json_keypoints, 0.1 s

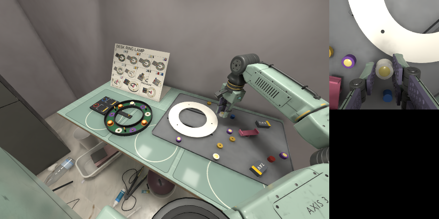R 762 -5 85, 0 0 -100, 68 73 0, 24. Base. Head 28 43. Camera 228 39 521, 64 35 -68, 47 -88 0
{"arm": {"points": [761.2, -4.4, 205.2, 746.6, -20.8, 85.2, 776.7, 11.1, 85.2]}, "base": [0.0, 0.0, 0.000], "head": [0.495, 0.750]}

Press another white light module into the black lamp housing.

{"arm": {"points": [742.6, 52.1, 205.2, 731.2, 39.9, 85.2, 754.3, 64.5, 85.3]}}
